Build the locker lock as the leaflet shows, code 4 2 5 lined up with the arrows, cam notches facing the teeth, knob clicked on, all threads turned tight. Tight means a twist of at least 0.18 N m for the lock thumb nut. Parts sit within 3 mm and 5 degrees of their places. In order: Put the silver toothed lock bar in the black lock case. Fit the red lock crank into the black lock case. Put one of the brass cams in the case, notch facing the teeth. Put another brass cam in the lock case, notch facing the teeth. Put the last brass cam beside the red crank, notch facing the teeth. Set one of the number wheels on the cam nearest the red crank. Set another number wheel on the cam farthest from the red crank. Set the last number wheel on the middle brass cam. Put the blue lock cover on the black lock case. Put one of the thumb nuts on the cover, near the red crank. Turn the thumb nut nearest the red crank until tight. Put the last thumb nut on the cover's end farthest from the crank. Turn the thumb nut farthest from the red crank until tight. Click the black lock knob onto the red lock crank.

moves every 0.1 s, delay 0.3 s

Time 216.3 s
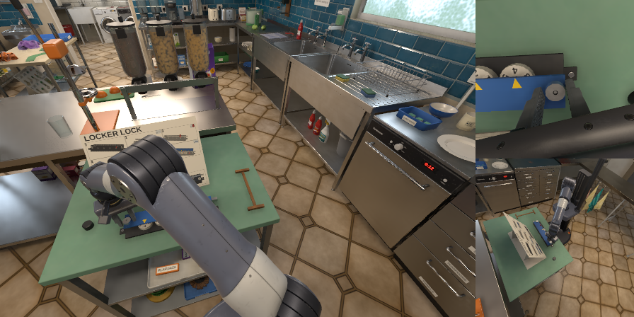C542 R404664350500600500419500441033e465561313

R501499499500448500500
R501499499501449500500
R501499500501450501500
R501499500500448500500
R502498500500448500500
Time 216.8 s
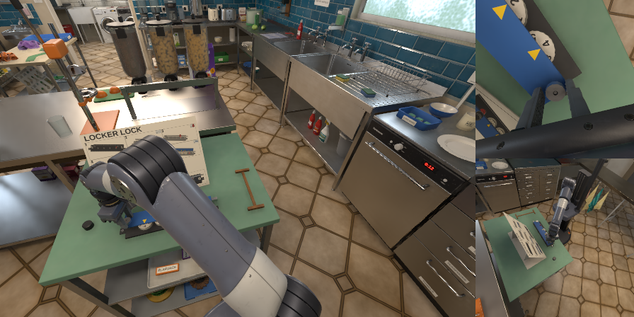C542 R404664350500600500505500400033e465561313

R501499499500448500500
R501499499501449501500
R501499499501449501500
R502498500500447500500
R501499500500449500500
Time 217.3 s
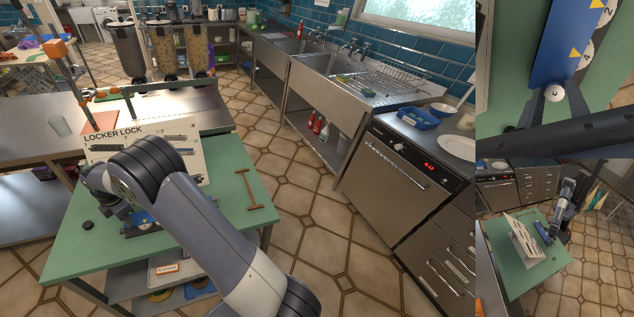C542 R404664350500600499580500440033e465561313

R501499500500461500500
R501499499501481500500
hold
hold
hold
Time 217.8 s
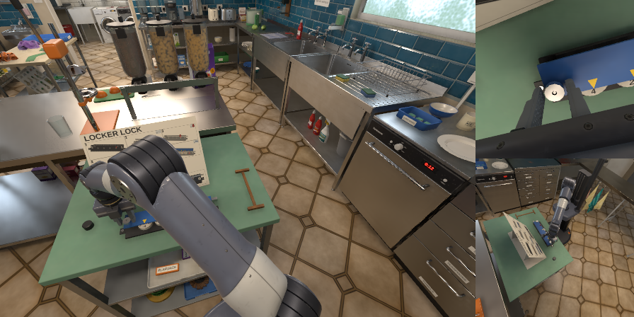C542 R404664350500600499593500536033e465561313

R501499500500500500487
hold
hold
hold
R501499500500512501500
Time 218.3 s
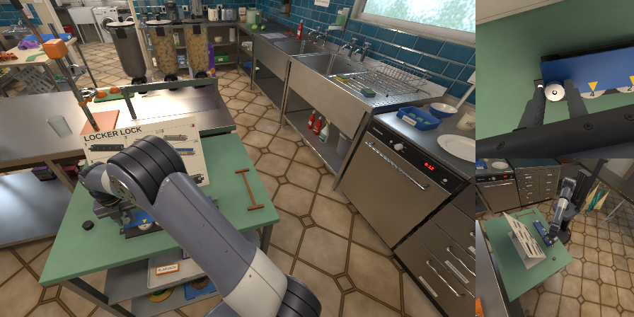C542 R404664350500600500592500540026e465561312

R501499500499533501495
R501499500499547500500
R501499500500551500500
R501499500500550500500
R501499500500552500500
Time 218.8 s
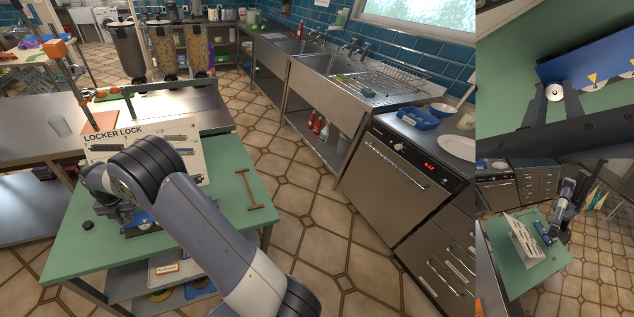C542 R404664350500600500598500518025e465561313

R501499500500551500500
R501499500499552500500
R501499500499553500500
R501499500500551500500
R501500500500552500500
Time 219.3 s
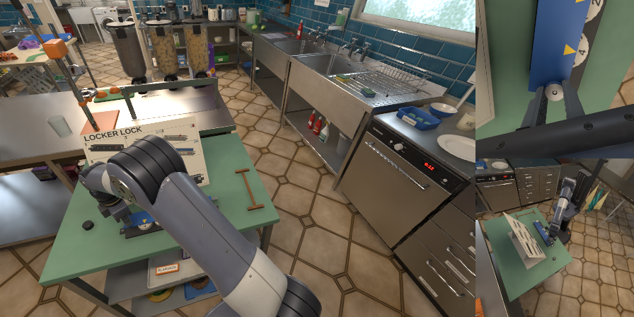C542 R404664350500600500562500422025e465561313

R501500500499552500500
R501500500499552500500
R501500500500551500500
R501500500500553500500
R501500500499551500500
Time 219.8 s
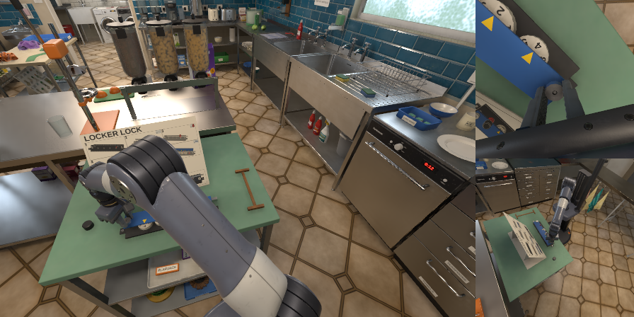C542 R404664350500600500470500405025e465561313

R501500500499551500500
R501500500500552500500
R501500500500552501500
R501500500500552501500
R501500500500553500500
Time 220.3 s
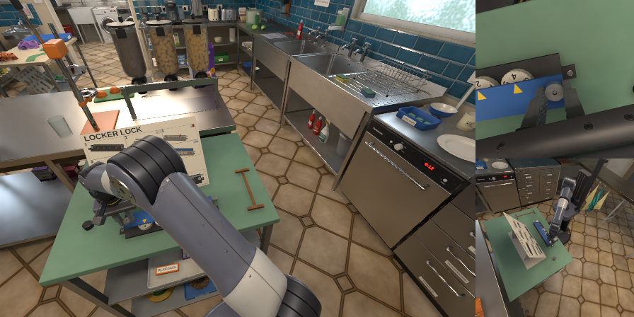C542 R404664350500600500404500472025e465561313

R502500500500551500500
R502500500500552500500
R502500500499552500500
R502500500500552500500
R502500500500553500500
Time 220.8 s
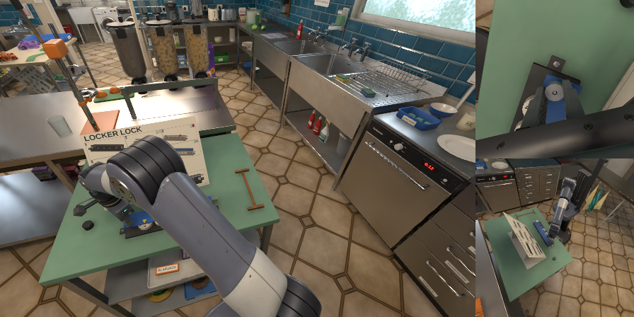C542 R404664350500600500417500556025e465561312

R502500500500553500500
R502500500500552500500
R502500500499540500500
R502500500499520500500
R502500500500504500500
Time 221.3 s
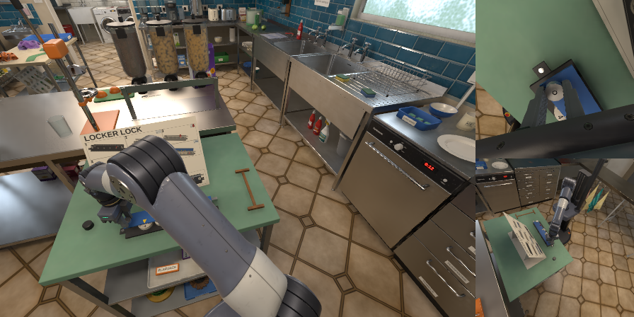C542 R404664350500600500511500599025e465561313

hold
hold
R502500500500499500510
R502500500500499500509
hold
hold
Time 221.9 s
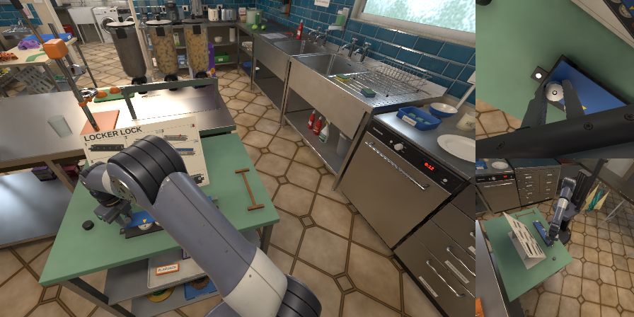C542 R404664350500600500537500593025e465561313

R500498499500488500500
R500498499500468500500
R501499500500453500500
R502499500501449500500
R501499500501449501500
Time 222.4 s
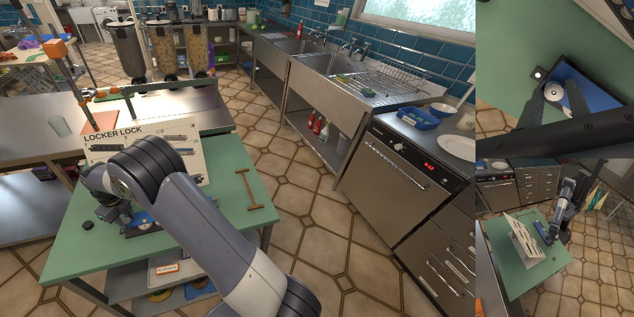C542 R404664350500600500530500595034e465561313

R501499499500448501500
R501499500500449500500
R501499500500448500500
R501499499500448500500
R502499499501448500500
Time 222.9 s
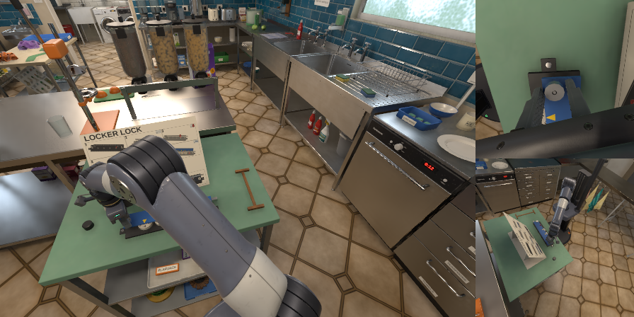C542 R404664350500600500441500581034e465561313

R501498500501449500500
R501498500500449500500
R501499500500448500500
R501499499500448500500
R501499499500449500500
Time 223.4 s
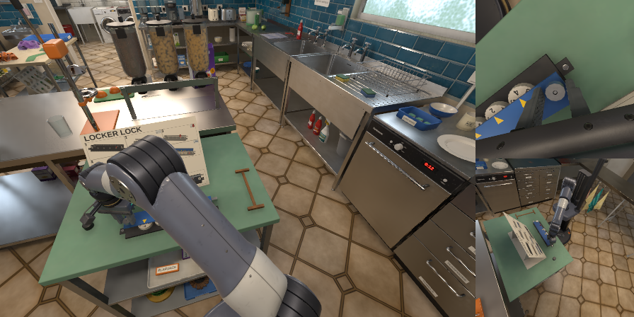C542 R404664349500600501400500506034e465561312

R501499500500448501500
R501499500500448501500
R502499500501448500500
R501499500501449500500
R501498499500449500500
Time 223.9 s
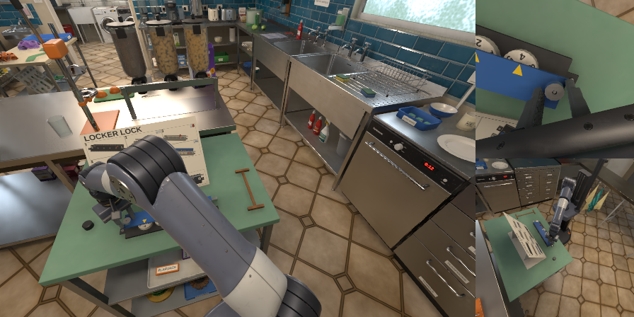C542 R404664350499600500448500415034e466561313

R501498499500449500500
R501499500501448500500
R501499500501449500500
R502499499500449500500
R502499499500448501500
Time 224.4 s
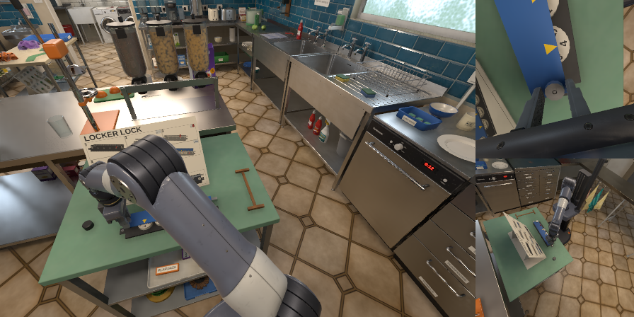C542 R404664349500600500533500406034e466561313

R501499500500449501500
R501499500501448500500
R501499500501449500500
R501499500500459500500
R501499500500480500500
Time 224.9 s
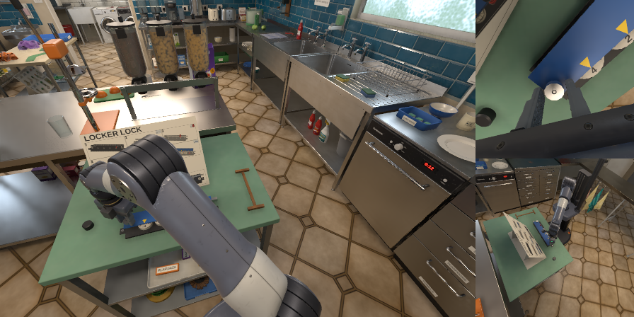C542 R404664349499600500597501475034e466561313

hold
hold
hold
R502499500500500500487
hold
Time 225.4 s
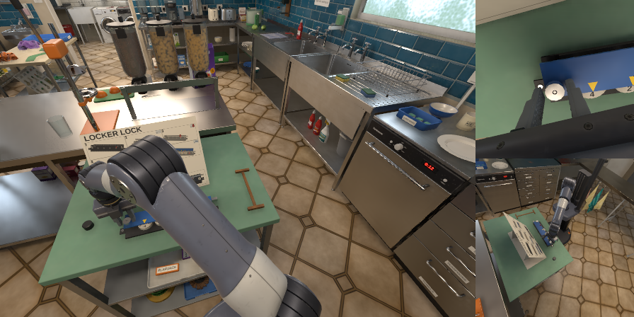C542 R404664350500600500592500540034e465561313

hold
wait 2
R501499499500500500495
R501499499500512500500
R501499499500533500500
R501499500500547500500
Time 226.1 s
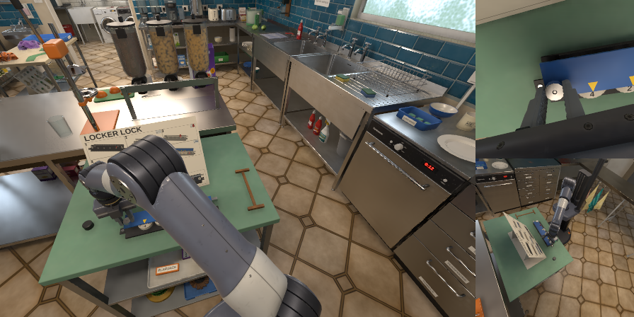C542 R404664350500600500592500540025e466561313

R501499500500550500500
R501499500500552501500
R501499500500552501500
R501499500499552500500
R501499500499552500500
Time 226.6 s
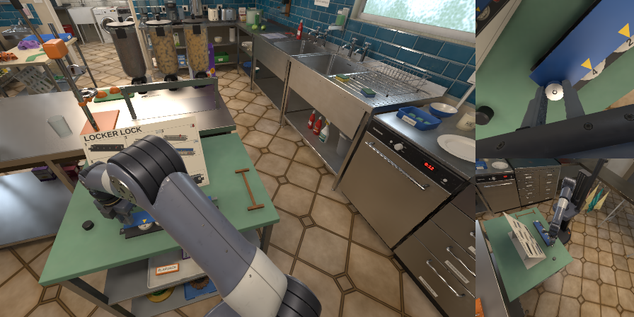C542 R404664350500600500595500470025e465561313

R501499500500552500500
R501499500500551500500
R501499500500551500500
R501499500500551500500
R501499500499552500500
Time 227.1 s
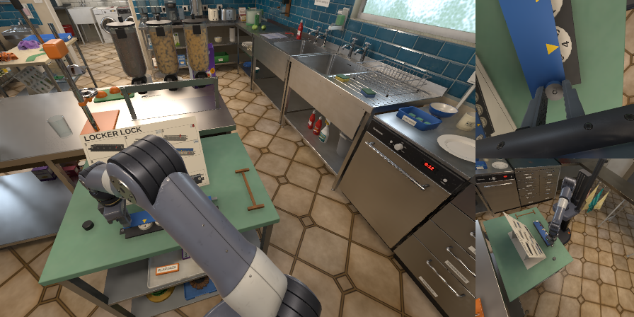C542 R404664350500600500527500404025e465561312

R501499500499552500500
R501499500500551501500
R501499500500552501500
R501499500500551500500
R501499500499553500500
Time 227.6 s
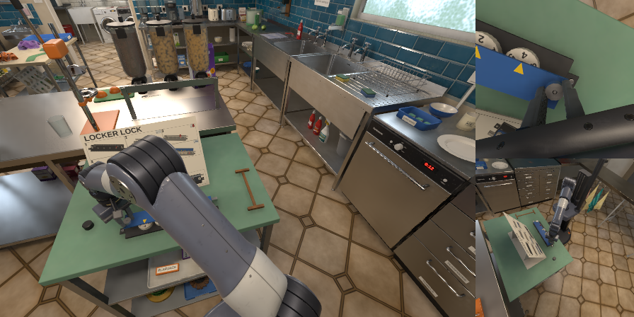C542 R404664350500600500435500424025e465561312

R501499500499552500500
R501499500500552500500
R501499500500552500500
R502499500500552500500
R502499500500552500500
